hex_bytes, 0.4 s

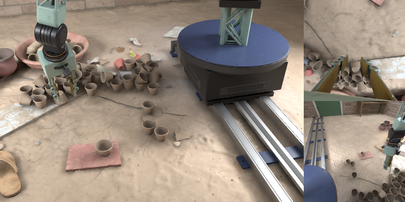R -366 803 1198, -6 95 32, -88 10 -47, 54. Base. Camera 920, 0 58 82, 100 0 0

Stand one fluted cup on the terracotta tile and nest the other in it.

60387C8AF78652B91BB13800800800
